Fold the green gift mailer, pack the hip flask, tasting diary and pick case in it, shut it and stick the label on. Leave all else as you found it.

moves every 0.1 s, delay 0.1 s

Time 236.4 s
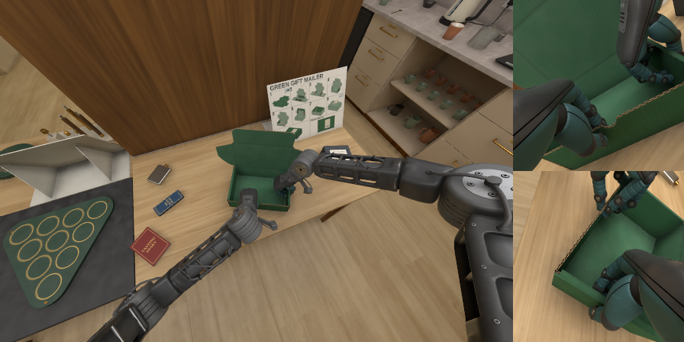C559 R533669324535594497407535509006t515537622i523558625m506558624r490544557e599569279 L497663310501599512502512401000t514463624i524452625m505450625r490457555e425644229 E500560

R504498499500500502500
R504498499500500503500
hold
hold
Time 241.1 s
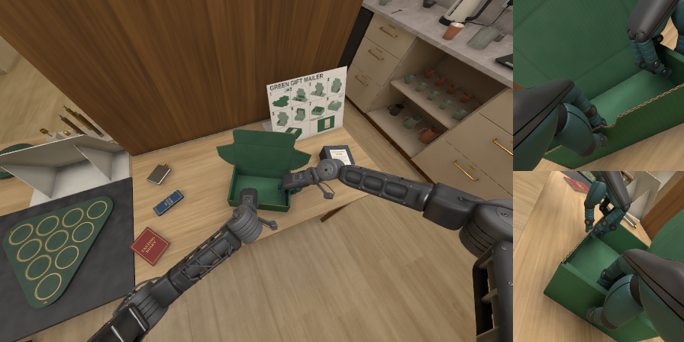C559 R533666325495600503400495508008t516532624i523555625m506555624r490545558e616580267 L497663310501599512502512401000t514463624i524453625m505450625r490457555e425644229 E500560

R499484499499501500500t500489499i501512500m500513500r500499502
R500473500499501498500t500478500i500524501m500524501r500498503
R500468500498502496500t499475500i500529501m500526502r500498504
R502470499498503497500t499483500i500521500m500521501r500498504
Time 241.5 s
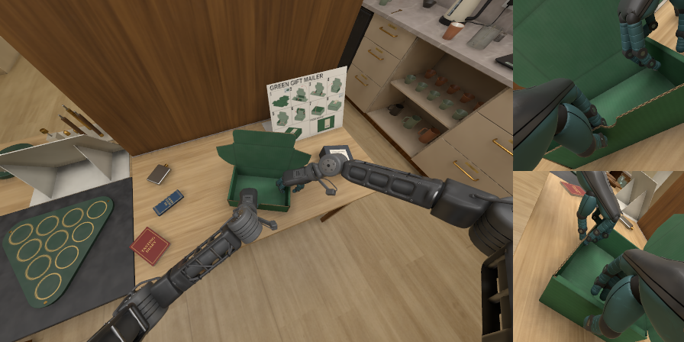C559 R533656325498600501401498510051t516512624i524578626m506577625r490543561e617574267 L497663310501599512502512401000t514463624i524452625m505450625r490457555e425644229 E500560

R514480499499506503500i500511500m500512500r500498504e514490488
R527491500501509510500r500498503e525503474 Le497499499
R534497500502511514500e529512466
R534498500502511514500e526514465
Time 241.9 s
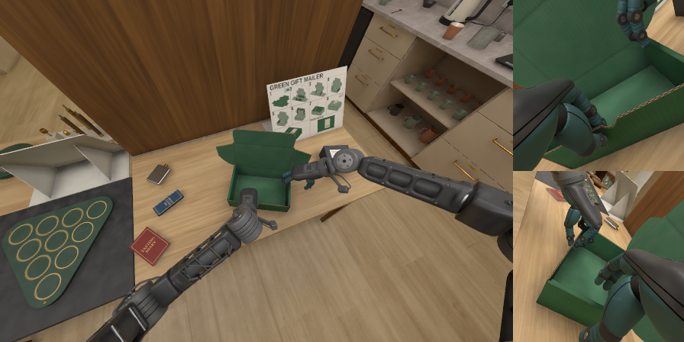C559 R540650325489599502403489520070t515505624i524589626m506589625r490541565e623573261 L497663310501599511502511401000t514463624i524452625m505450625r490457555e424644229 E500560

R534498500502511514500e523513465
R534497500503511514500e520510466
R534498500503511514500
R534498500503511514500
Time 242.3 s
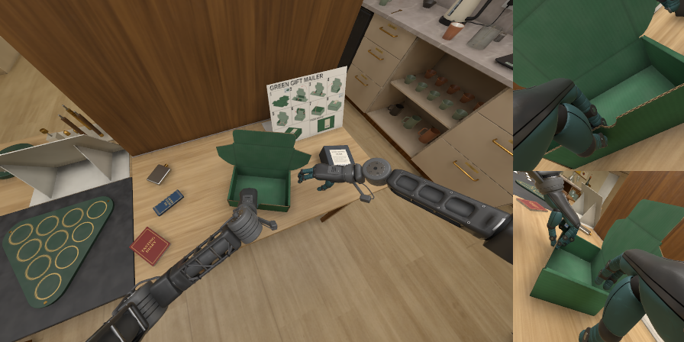C559 R554648326469595509412468534070t515504624i524589626m506589625r490540566e633578246 L497663310501599512502512401000t514463624i524452625m505450625r490457555e424644229 E500560

R534499501502511514500e510514471
R531500504502510514500e506516477
R519508520499508511500e494525500
R505516538497504508500e481534521
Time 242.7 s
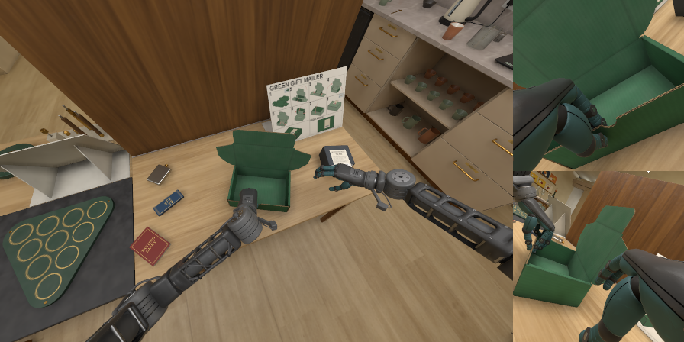C559 R568649331452586518428450547070t515504624i524589626m506589625r490540566e637587235 L497664310501599512502511401000t513463624i524453625m505450625r490457555e424643229 E500560

R490518544497502505500e472538532
R480516539498501503500e469535531
R471510525e474528521
R466504512e483519510
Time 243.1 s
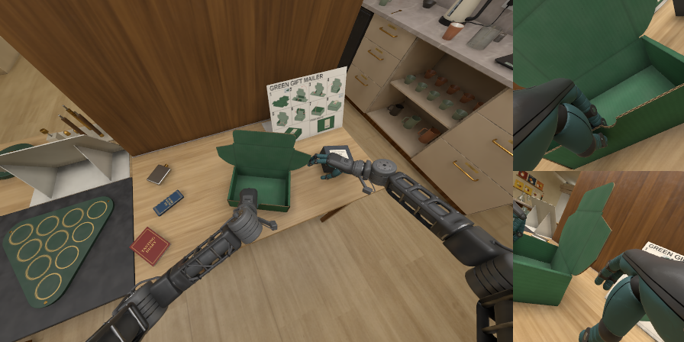C559 R563655346447583516431447550070t515504624i524589626m506589625r490540566e627599245 L497664310501599512502512401000t514463624i524452625m505450625r490457555e424644229 E500560

R475499496e496509497
R487496483
R496497475
R499500473
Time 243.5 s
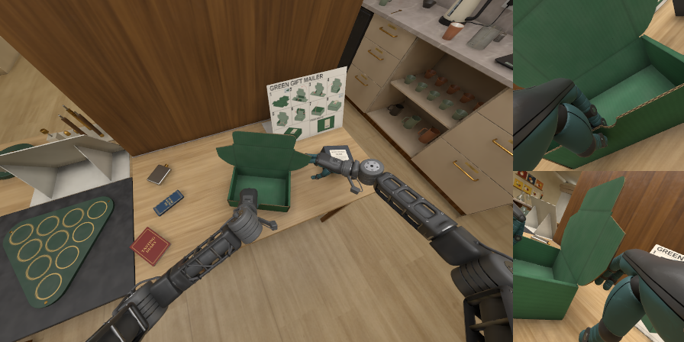C559 R554654342448584516431447550070t515504624i523589626m506589625r490540566e626603244 L497664310501599511502511401000t514463624i524453625m505450625r490457555e424644229 E500560

R499502473501500500500
R497503473502499500500
R489503475505496500500i501497500
R482502480508494501500i502495500
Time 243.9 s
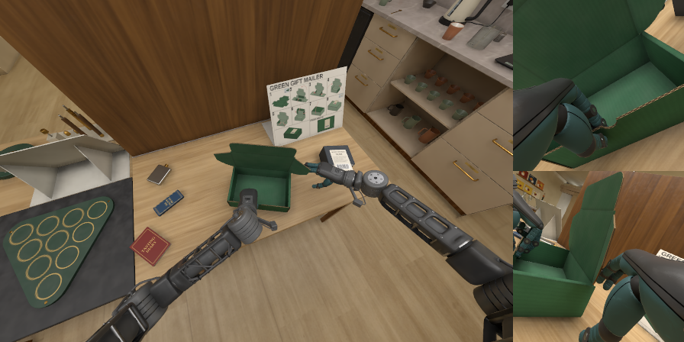C559 R553654333448583518431446549072t515504624i522593625m506589625r490540566e630602237 L497664309501599511502511401000t513463624i524453625m505450624r490457555e424644229 E500560

R476499487509493501500
R473497495509493501500i503497500
R472496502507495501500i502500500e490509511
R475497506504497501500i502502500e490506513
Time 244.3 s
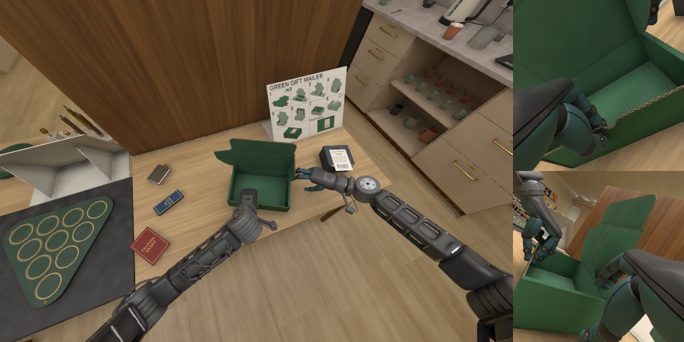C559 R542653330445580525428439534068t515504624i524586625m506588625r490540566e628606236 L497664309501599511502511401000t513463624i524453625m505450624r490457555e424644229 E500560

R484498505i500503500
hold
Ri499502500m501504500
hold
